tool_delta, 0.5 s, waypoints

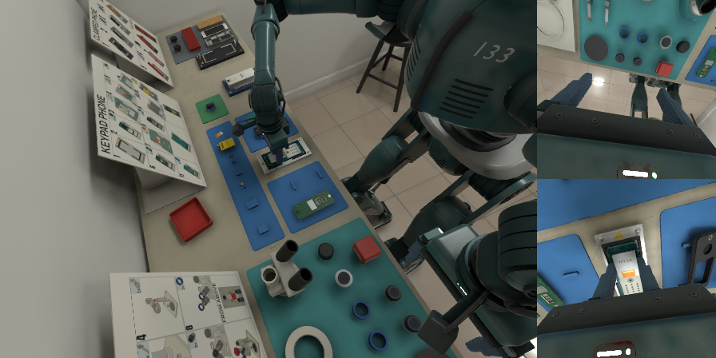R -75 638 486, 0 100 0, -39 0 92, 36. L 176 435 61, 0 100 0, -38 0 93, 110. Base. Camera 665, -13 84 53, 99 15 0

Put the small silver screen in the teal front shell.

R500500498500500500505 L500500500 B500500500
